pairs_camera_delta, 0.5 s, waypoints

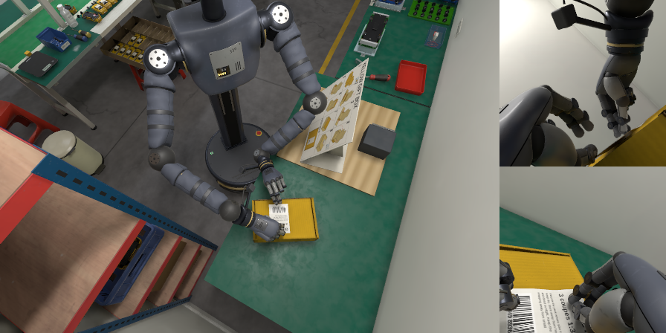R 115 232 903, 50 32 80, 75 30 -59, 0, tips 16 44 121, 25 51 125, 5 48 123, -10 42 60, -22 40 55. L 109 134 931, 38 92 -5, 4 4 100, 16, tips 15 -31 124, 23 -62 125, 6 -62 125, -10 -40 66, -21 -39 59. Base. Camera 1815, -6 -41 -91

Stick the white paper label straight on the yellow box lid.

R: position x=-2 y=-1 z=+4 rotation rx=+0.6 ry=-0.5 rz=+0.1 grip=+1 thumb thumb_x=-1 thumb_y=-2 thumb_z=+1 index index_x=-1 index_y=-1 index_z=+0 middle middle_x=+0 middle_y=+2 middle_z=+2 ring ring_x=+0 ring_y=+0 ring_z=+0 little little_x=+0 little_y=+0 little_z=+0 | L: position x=+0 y=-9 z=-3 rotation rx=+0.1 ry=+0.0 rz=+0.0 grip=+30 thumb thumb_x=+0 thumb_y=+16 thumb_z=+0 index index_x=+0 index_y=-15 index_z=+0 middle middle_x=+0 middle_y=-16 middle_z=+0 ring ring_x=+0 ring_y=+0 ring_z=+0 little little_x=+0 little_y=+0 little_z=+0 | base forward=+0 left=+0 turn_left=+0.0
